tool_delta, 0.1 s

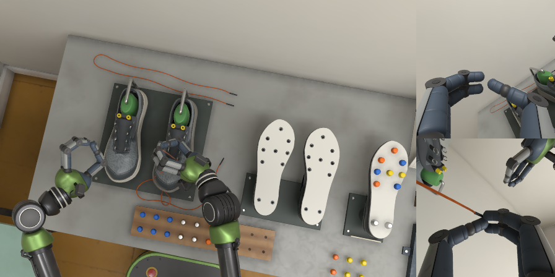R -150 1194 145, -84 -11 53, -33 -67 -67, 0, tips 0 -5 128, 12 5 131, -12 4 130. L -313 1161 152, 39 -12 91, 73 64 -23, 5, tips 0 12 130, 12 -10 131, -12 -10 131. Base. Camera 1452, -1 99 13, 100 1 0

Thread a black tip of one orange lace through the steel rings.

R452542523490515508500t500503499i500497498m500499499 L536479501503494456499t500499500i500500500m500501500 B500500500
